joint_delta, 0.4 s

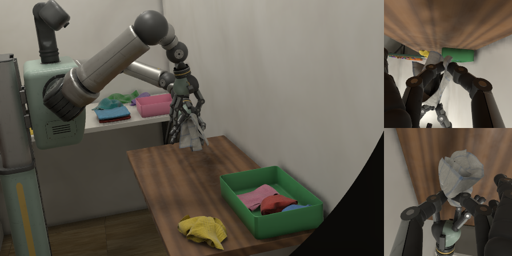R joints 129 26 -111 111 -71 21 -5, 515 -93 211, 17 4 -99, -99 1 -17, 0, tips 0 -9 144, 23 78 145, 0 9 146, -23 77 145. L joints 91 42 -106 101 -22 26 -21, 540 -25 111, -3 -85 -52, 100 -3 0, 0, tips 0 8 146, 23 -93 137, 0 -10 149, -23 -96 135. Torso joints 648. Base. Camera -3 -1859 686, 27 92 -27, 95 -30 -9

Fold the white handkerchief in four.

R500500501499499501500499t500507497i500501500m500489495r500500500 L504502502505496498504500t500494497i500500500m500510496r500499499 B500500500
